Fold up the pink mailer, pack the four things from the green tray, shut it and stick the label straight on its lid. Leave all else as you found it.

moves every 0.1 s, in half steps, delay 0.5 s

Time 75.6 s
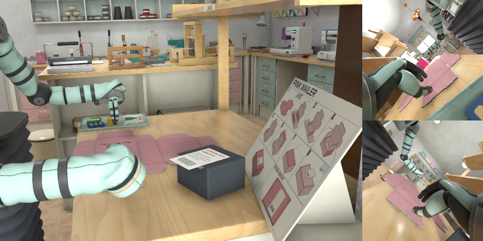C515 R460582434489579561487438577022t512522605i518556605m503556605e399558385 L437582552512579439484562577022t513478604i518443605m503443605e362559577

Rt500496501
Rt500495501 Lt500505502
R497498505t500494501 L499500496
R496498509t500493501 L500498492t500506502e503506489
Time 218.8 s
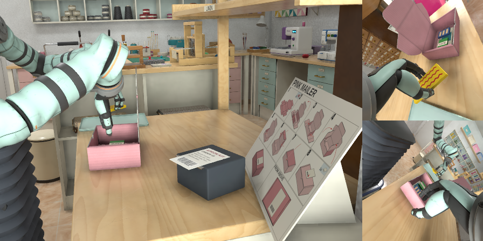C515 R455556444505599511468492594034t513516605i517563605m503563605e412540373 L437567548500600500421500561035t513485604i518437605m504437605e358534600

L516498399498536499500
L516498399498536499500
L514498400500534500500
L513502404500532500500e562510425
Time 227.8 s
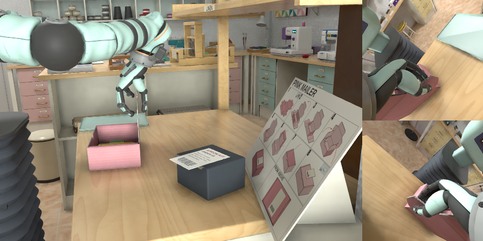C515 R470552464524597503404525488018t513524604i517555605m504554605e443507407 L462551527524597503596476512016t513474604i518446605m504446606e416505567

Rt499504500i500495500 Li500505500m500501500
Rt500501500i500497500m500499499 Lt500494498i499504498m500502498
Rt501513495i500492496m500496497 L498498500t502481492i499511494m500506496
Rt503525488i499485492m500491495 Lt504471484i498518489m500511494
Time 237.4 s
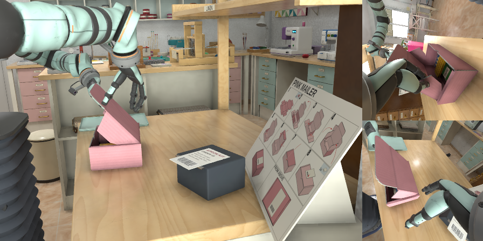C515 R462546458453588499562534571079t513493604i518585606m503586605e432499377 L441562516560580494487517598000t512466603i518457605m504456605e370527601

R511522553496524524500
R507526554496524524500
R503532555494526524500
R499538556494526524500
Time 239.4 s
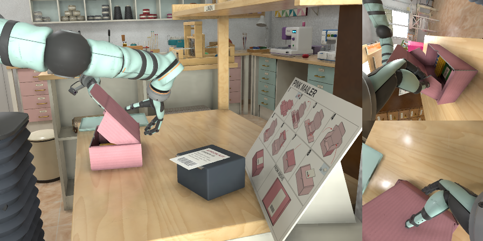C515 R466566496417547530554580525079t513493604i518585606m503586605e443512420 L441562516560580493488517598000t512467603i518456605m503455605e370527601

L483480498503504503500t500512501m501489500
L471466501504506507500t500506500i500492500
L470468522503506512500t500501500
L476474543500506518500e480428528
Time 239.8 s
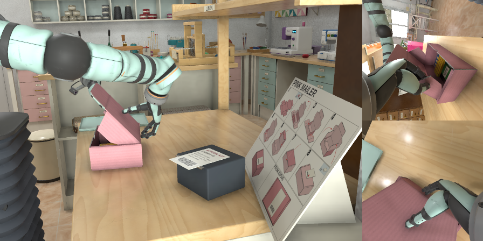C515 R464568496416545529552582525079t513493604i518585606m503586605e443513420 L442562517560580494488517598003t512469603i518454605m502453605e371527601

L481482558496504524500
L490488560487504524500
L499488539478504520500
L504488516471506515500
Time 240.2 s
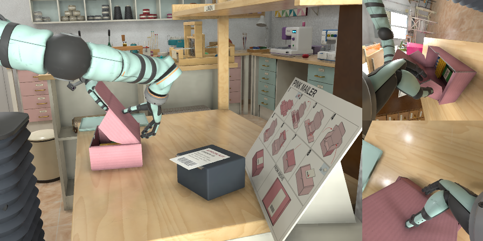C515 R464568496416545529552582525079t513493604i518585606m503586605e443513420 L439559517558581494490515598029t513482604i518441605m503440605e371522602

L505490503468508514500
L505490497467508514500
L505488497466508513500
L503488497468508512500
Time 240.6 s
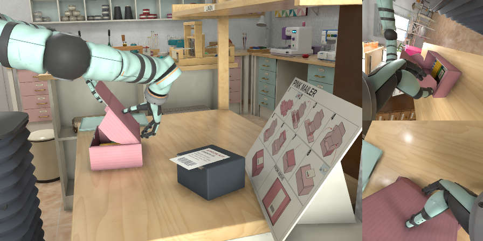C515 R464568496416545529552582525080t513493604i518585606m503586605e443513420 L434555528544589488491518598030t513482604i518440605m503440605e365506608

L503490497468508514500e503564481
L505492495467508514500e503576472
L505492495466508513500e504576468
L505492495468506512500e505572464
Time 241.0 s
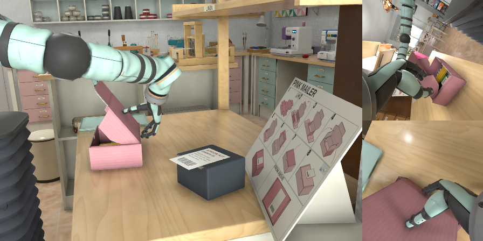C515 R464568496416545529552582525080t513493604i518585606m503586605e443513420 L435553530533588465493539592030t513482604i518440605m503440605e362512608

L505492495468506514500e508570459
L505492495468508514500e511566454
L503492495468508512500e511570446
L505490495468508512500e511578429
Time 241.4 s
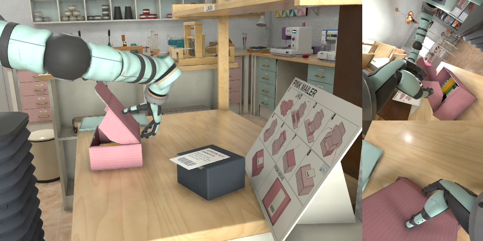C515 R464568496416545529552582525080t513493604i518585606m503586605e443513420 L436551529521578442494561579030t513482604i518440605m503440605e362525604

L505492495468508514500e514580414
L504492493468508514500e517574403
L504492493468508514500e522566391
L504494493470508514500e525550393
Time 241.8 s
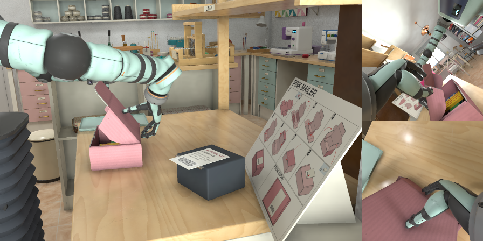C515 R464568496416545529552582525080t513493604i518585606m503586605e443513420 L437549528510563423491578562030t513482604i518440605m503440605e363541595

L500496494481504507500e518526432
L499496494494502501500
hold
hold
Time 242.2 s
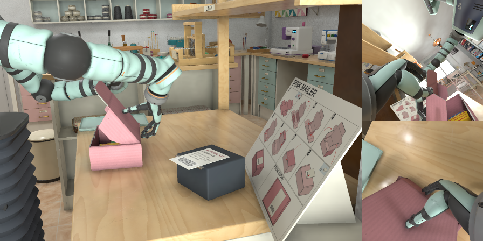C515 R464568496416545529552582525080t513493604i518585606m503586605e443513420 L438547527500542409486590541030t513482604i518440605m503440605e365558577

hold
hold
hold
R495498497 L499496496
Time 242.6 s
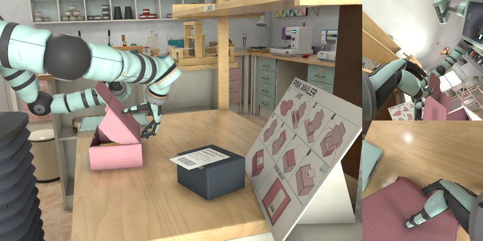C515 R464568496416545529552582525080t513493604i518585606m503586605e443513420 L439546526494527404481594528030t513482604i518440605m503440605e368565562

hold
hold
Rt499501500 L498496499
R498496499
R498496499500500502500 L502494493500500508500
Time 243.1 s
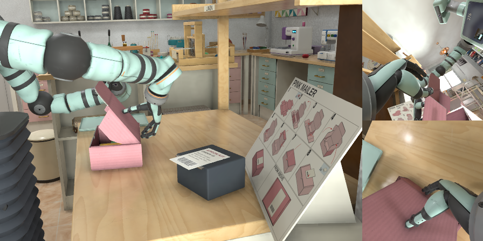C515 R464568496416545529552582525080t513493604i518585606m503586605e443513420 L439546526494528404481594528030t513482604i518440605m503440605e369565562

R498496499499502504500 L511490485497500521500
R498496500499502504500 L514490474498500523500
Rt500499500 L509492463499500513500
L505494455
L504494451
L503494462500500492500
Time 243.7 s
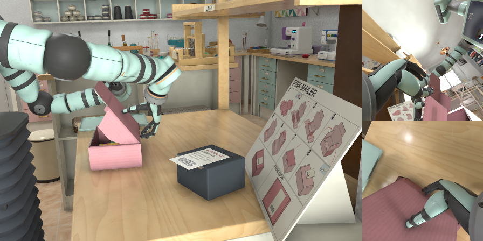C515 R464568496415545529551582525079t513493604i518585606m503586605e443513420 L439546525493527404479594528030t513482604i518440605m503440605e369565562

L498494482502500477500
L495494495504500466500
L494492500505500464500
L494492500505500464500
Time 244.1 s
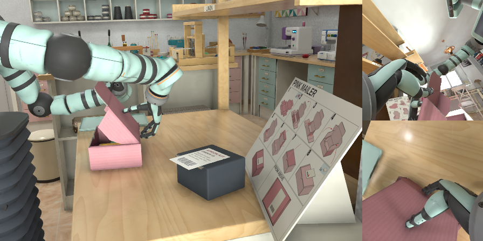C515 R464568496415543529550583524080t512493604i518585606m503586605e443513421 L442545517490525404469591527030t513482604i518440605m503440605e370566558

L494494500505500464500
L494498500505500464500
L491500498505500462500
L489500497503500462500e510500489
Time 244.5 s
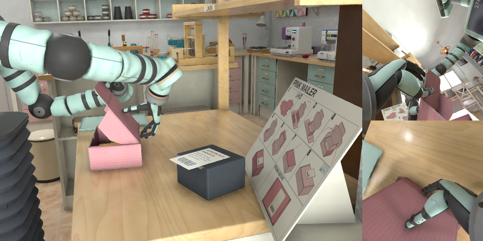C515 R464568496415543529550583524080t512493604i518585606m503586605e443513421 L442544512494528404483594528030t513482604i518440605m503440605e372566555

L489502497503500464500e508500490
L489504499505500464500i500501500e507498496
L489504499507502463500
L491504498505502464500t497500500
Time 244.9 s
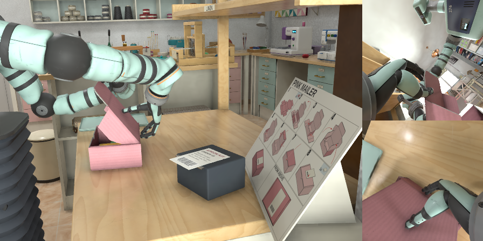C515 R464568496415543529550583524080t512493604i518585606m503586605e443513420 L441544513503532405510594533030t513482604i518439605m503440605e375565555

L493504498505500464500t496499500e504494516
L493504498505500464500t494499500
L491506498505500462500i501502500
L493506498507500461500t492498500
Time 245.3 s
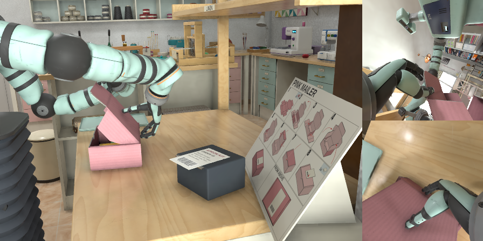C515 R464568496415543529550583524080t512493604i518585606m503586605e443513420 L440545512513533407536586535031t515482604i518438605m503440605e375565553

Rm501498500 L494506500507500463500i502503500
L496506499505500462500t491498499
L496506499505502462500t490498499i502504500e503498505
L496506499507502461500
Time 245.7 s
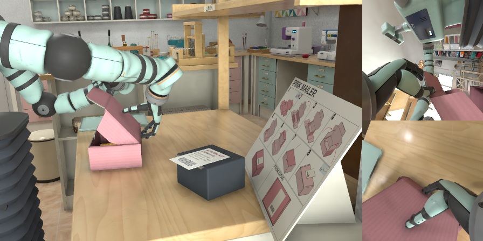C515 R464568496415543529550583524081t512493604i518585606m503587605e443513420 L439546512522532408558572538032t517483605i517438605m503440605e375565555

Rm500497500 L498506499507500463500t491498499
L498506499507498463500t491498498i501504500e499498504
L498506499507500461500i501505500e497496511
L498504500503500479500
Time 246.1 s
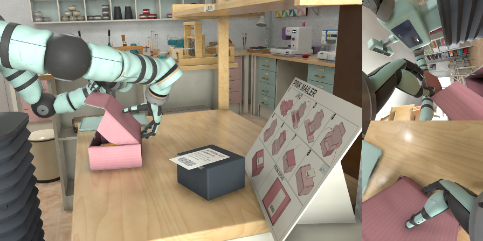C515 R464568496415543529550583524081t512493604i518585606m504587605e443513420 L438548512531527409575551541031t516482605i517438605m503440605e375565554

Rm499498501 L500496500499500511500
L502490500497500530500i501504499
Rm499497501 L502488500497500536500
L500490500497498536500t496497499
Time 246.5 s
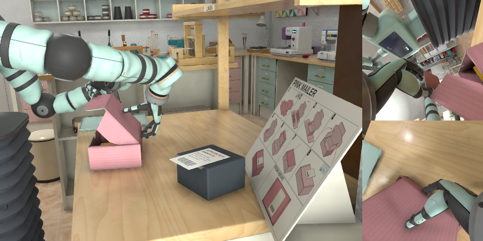C515 R464568496415543529550583524080t512493604i518585606m504586605e443513420 L438550512537522410587527542031t513482605i518438606m503440605e374565555

L500490498497498536500t497497500i500502499
L500490498497500536500t498497500
L502490500497500536500t499497500
L502490500495500536500t500497500i499501500e505500495
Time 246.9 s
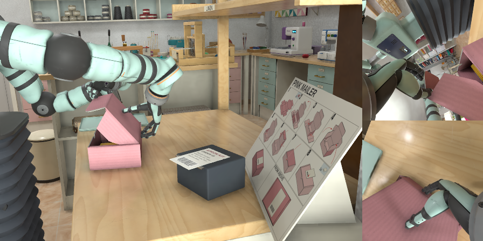C515 R464568496415543529550583524080t512493604i518585606m504586605e443513420 L438550512536522409586529542030t510483604i518440606m503440605e374564557

L502490500495500536500t501498500e502502491
Rm500499500 L500492502497500536500
L501492506497500536500t502499500i500501500
L500494510495500536500t502500500
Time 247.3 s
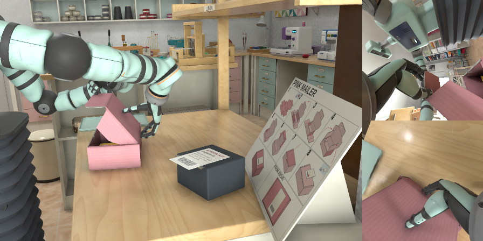C515 R464568496415543529550583524080t512493604i518585606m503585605e443513420 L438549512529529409574554541029t509482604i518441605m503440605e375563559

Rm501500500 L500496516495498536500t503501500e496502501
L499496529497498536500t502502500i500499500e502512467
Rm500501500 L499498531497500530500e506512457
L498500517498500515500e507504478
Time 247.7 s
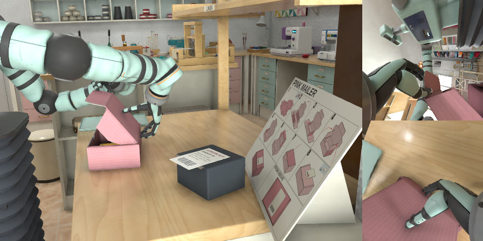C515 R464568496415543529550583524079t512493604i518585606m503584606e443513420 L439547513520533408555574538028t510481604i518440605m503440605e375563559

Li500499500
hold
hold
L490488500517494502500t500495500i500505500m500505500
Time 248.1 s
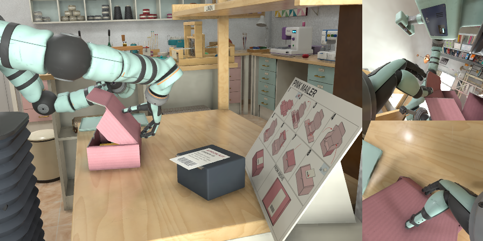C515 R464568496415543529550583524079t512493604i518585606m504584606e443513420 L439547517511534406532588535028t512481604i518441605m503440605e374564558

L480480503532490502500
L474480504535490502500t500495500m500505500
L474480504536490503500t500498500m500501500
L476480504536490503500t501493498i500505499m500502499
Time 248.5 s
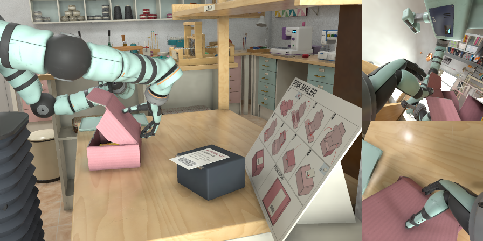C515 R464568496415543529550583524080t512493604i518585606m503585606e443513420 L439547520509533406526590534030t513482604i518440605m503440605e374565555

L478482501536490503500t500499500i500502500m500502500e496492526
L478482501536490503500t500495499i500503499
L477480499534490504500t501488497i500508498m500505499
L484482492533490502500t499500500i500500501m500501500
